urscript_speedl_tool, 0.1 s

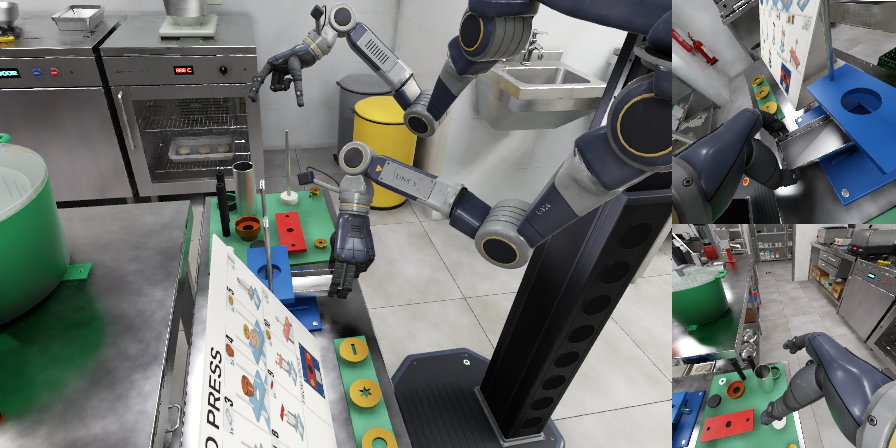R -125 361 993, -16 79 -59, -96 0 27, 96, tips 15 -12 123, 24 105 124, 6 106 125, -10 40 66, -21 39 60. L 19 589 625, -20 98 -3, -13 0 99, 52, tips 14 -12 124, 24 -79 125, 6 -79 125, -10 -43 56, -22 -42 50. Base. Camera 643, 2 59 81, 100 -4 0

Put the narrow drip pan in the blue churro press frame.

speedl(in_tool([0.000, 0.000, 0.000, 0.00, 0.00, 0.00]), a=5) # right
rq_move(0) # right
set_thumb([0.000, 0.000, 0.000]) # right
set_index([0.000, 0.000, 0.000]) # right
set_middle([0.000, 0.000, 0.000]) # right
set_ring([0.000, 0.000, 0.000]) # right
set_little([0.000, 0.000, 0.000]) # right
speedl(in_tool([0.079, 0.017, 0.039, 0.04, 0.02, -0.12]), a=5) # left
rq_move(155) # left
set_thumb([0.000, 0.000, 0.000]) # left
set_index([0.000, 0.000, 0.000]) # left
set_middle([0.000, 0.000, 0.000]) # left
set_ring([0.000, 0.000, 0.000]) # left
set_little([0.000, 0.000, 0.000]) # left
set_base([0.000, 0.000, 0.00])
